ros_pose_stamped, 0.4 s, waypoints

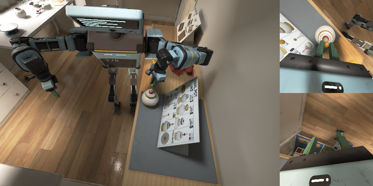R 410 -362 188, 1 0 -100, -87 -49 0, 66. L 363 236 220, 6 -16 -98, -93 -36 1, 19. Base. Camera 893 116 853, -59 5 -81, 1 100 5
right_pose: {position: {x: 0.4105, y: -0.3618, z: 0.1884}, orientation: {x: -0.863, y: 0.506, z: -0.002, w: 0.001}}
right_gripper: {position: 0.0658}
left_pose: {position: {x: 0.3634, y: 0.2363, z: 0.2204}, orientation: {x: 0.823, y: -0.562, z: 0.070, w: 0.052}}
left_gripper: {position: 0.0187}
base: {forward: 0.0000, left: 0.0000, turn_left: 0.000}

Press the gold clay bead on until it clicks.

left_pose: {position: {x: 0.3634, y: 0.2374, z: 0.2036}, orientation: {x: 0.823, y: -0.562, z: 0.071, w: 0.051}}
left_gripper: {position: 0.0120}
